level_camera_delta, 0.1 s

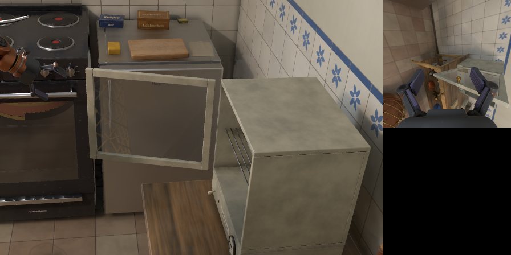R -383 827 1560, 74 62 27, 64 -77 4, 96. Camera 1110, 3 52 85, 100 -5 0

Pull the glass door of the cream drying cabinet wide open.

done
